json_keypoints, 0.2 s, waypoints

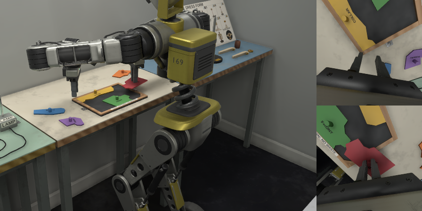R 311 -113 60, 0 0 -100, 91 -41 0, 11. L 412 163 55, 1 0 -100, -67 75 0, 37. Base. Camera -795 1159 767, 54 -71 -45, -79 -62 4
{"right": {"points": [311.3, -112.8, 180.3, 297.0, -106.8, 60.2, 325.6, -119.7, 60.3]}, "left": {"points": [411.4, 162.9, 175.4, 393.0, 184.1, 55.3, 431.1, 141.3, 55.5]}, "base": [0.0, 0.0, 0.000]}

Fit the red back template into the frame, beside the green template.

{"right": {"points": [311.0, -68.5, 180.3, 304.0, -61.7, 60.3, 317.7, -76.2, 60.3]}, "left": {"points": [414.0, 195.4, 175.4, 394.8, 217.3, 55.5, 432.6, 174.2, 55.3]}}
